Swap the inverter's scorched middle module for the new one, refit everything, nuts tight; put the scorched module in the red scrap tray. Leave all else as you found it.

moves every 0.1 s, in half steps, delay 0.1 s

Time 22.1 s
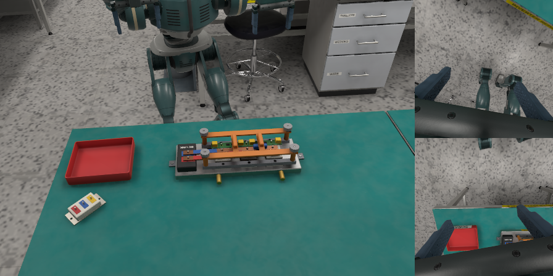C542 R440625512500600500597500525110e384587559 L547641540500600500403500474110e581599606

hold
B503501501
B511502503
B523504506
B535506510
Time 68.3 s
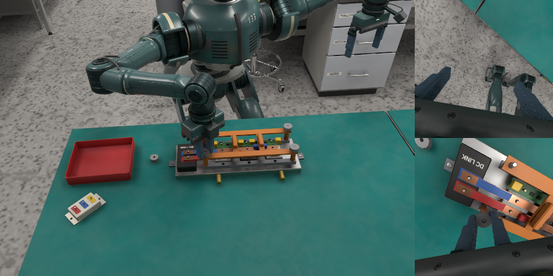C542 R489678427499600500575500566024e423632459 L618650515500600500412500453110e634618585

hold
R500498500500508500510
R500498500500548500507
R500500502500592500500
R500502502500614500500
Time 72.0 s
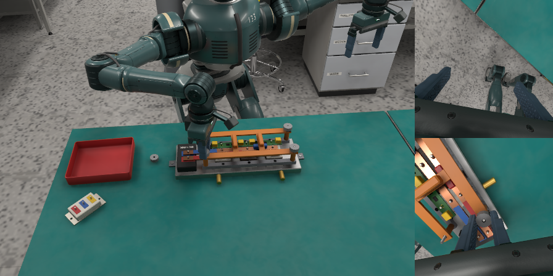C542 R489678427500600500483500401024e422630460 L618650515500600500412500453110e634618585

R500498502498380500500
R500498502498380500500
R500498502500380500500
R500498502500378500500e500500500
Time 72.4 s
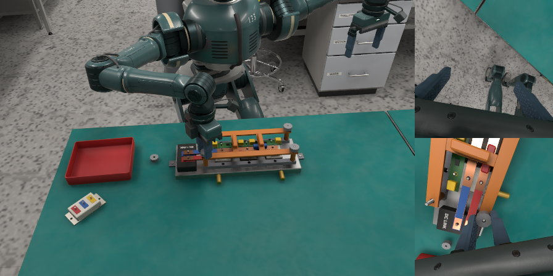C542 R489678427500600500555500416024e422630460 L618650515500600500412500453110e634618585

R500498502500380500500
R500498502500380500500
R500498502500380500500
R500498502500378498500e500500500
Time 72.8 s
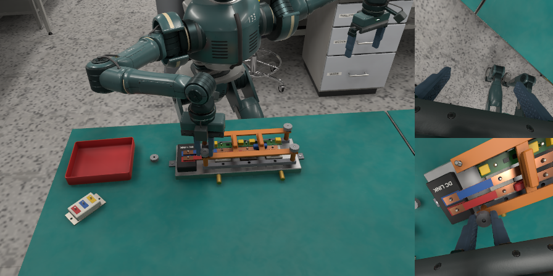C542 R489678427499600501600501499024e423631459 L618650515500600500412500453110e634618585

R500498502500386498500
R500498502500428500500
R500498502500472500500
hold
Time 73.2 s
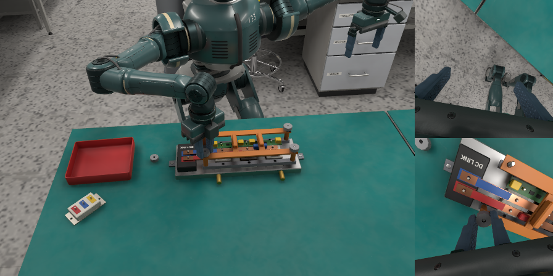C542 R489678427499600500577500564024e423632459 L618650515500600500412500453110e634618585

hold
R500498502500548500510
R500498502500596500508
R500498502500620500500
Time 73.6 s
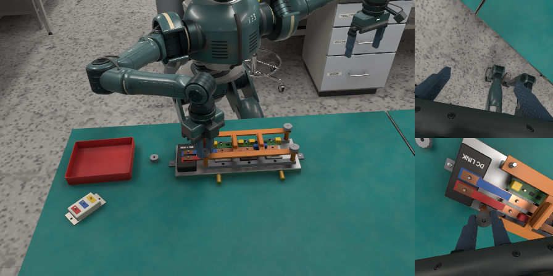C542 R489678427499600500580500559024e423632459 L618650515500600500412500453110e634618585

R498500500500622500500e498494502
R498502500500622500500
R500502500500620500500
R502500500500620500500e500490502
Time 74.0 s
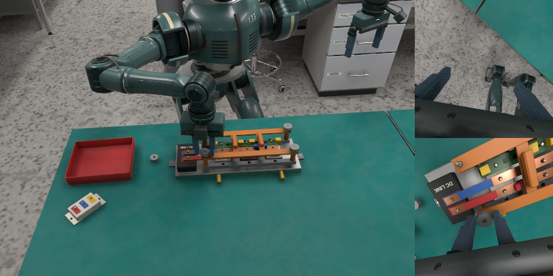C542 R489678427499600500597501477032e422631460 L618650515500600500412500453110e634618585

R500500500500620500500
R500498500500622498500
R500500500500622498500
R500500498500620500500
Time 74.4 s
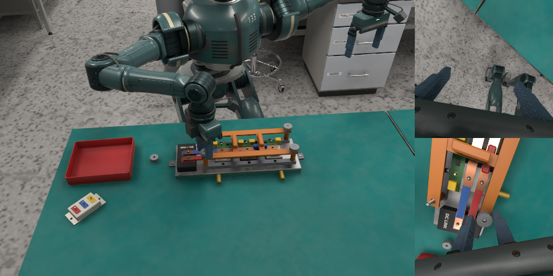C542 R489678427500600500545500411032e422630460 L618650515500600500412500453110e634618585

R500500500502620500500e500490502
R500500500502620500500
R500500500500620500500
R500500500500620500500
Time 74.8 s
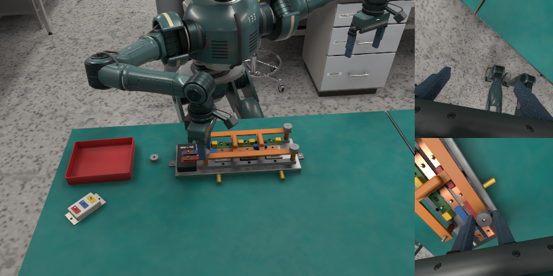C542 R489678427500600500461500408032e422628460 L618650515500600500412500453110e634618585

R500500500500620500500
R500500500500622500500e504490500
R500500500500622500500
R500500500500620500500
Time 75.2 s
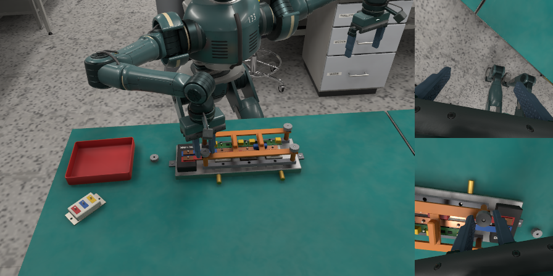C542 R489678427500600500405500470032e422628460 L618650515500600500412500453110e634618585

R500500500502620500500
R500500500502620500500e502488502
R500500500500606500489
R500500500500524500500
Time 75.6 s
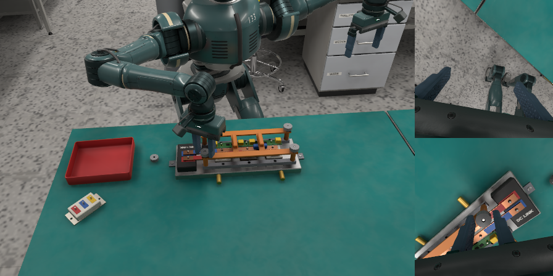C542 R489678427500600500416500554032e422626461 L618650515500600500412500453110e634618585

R500500500500436500500
R500500500500388500494
R500500500500380500500
R500500500498380500500e498504500
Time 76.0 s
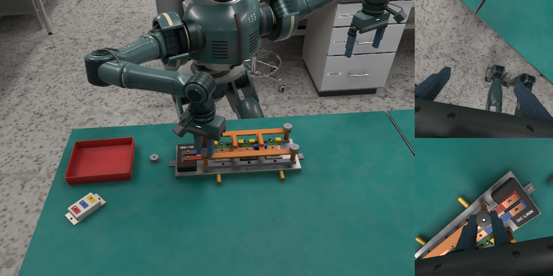C542 R489678427500600500406500534023e422627461 L618650515500600500412500453110e634618585

R500500500498380500500
R500500500498378500500
R500500500500378500500
R500500500498380500500e500502500
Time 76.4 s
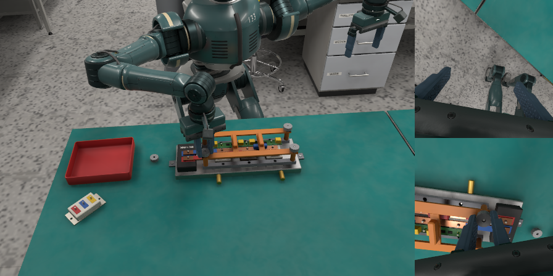C542 R489678427500600500413500450023e422628460 L618650515500600500412500453110e634618585

R500500500498380500500
R500500500498380500500
R500500500498378500500
R500498500498380500500e498504500
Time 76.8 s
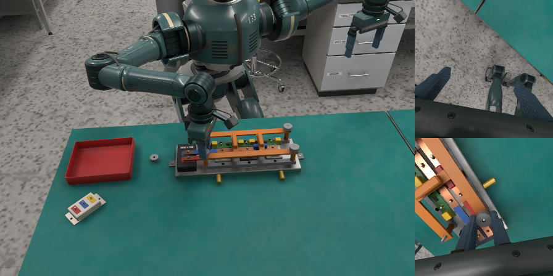C542 R489678427500600500482500402023e422629460 L618650515500600500412500453110e634618585

R500498500498380500500
R500498502498380498500
R500498502498378498500e496502502
R500498502498378498500
